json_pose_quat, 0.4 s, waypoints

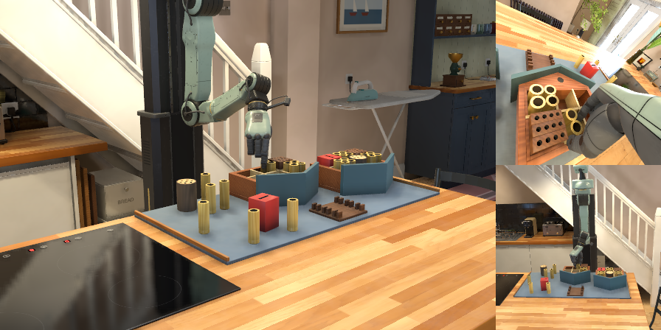R 448 -72 1034, 1 6 -100, 64 -77 -4, 17, tips 20 31 149, 21 81 150, 8 53 80, -13 49 72. Base. Camera 1713 -1405 1494, -69 68 -25, 71 71 0
{"arm": {"position": [0.448, -0.072, 1.034], "rotation": [0.026, -0.941, -0.338, -0.013], "gripper": 0.017, "thumb": [0.020, 0.031, 0.149], "index": [0.021, 0.081, 0.150], "middle": [0.008, 0.053, 0.080], "ring": [-0.013, 0.049, 0.072]}, "base": [0.000, 0.000, 0.000]}

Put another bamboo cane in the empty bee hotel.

{"arm": {"position": [0.451, -0.078, 1.065], "rotation": [0.031, -0.940, -0.339, -0.014], "thumb": [0.020, 0.030, 0.149], "index": [0.020, 0.083, 0.150], "middle": [0.008, 0.053, 0.083], "ring": [-0.013, 0.049, 0.074]}}
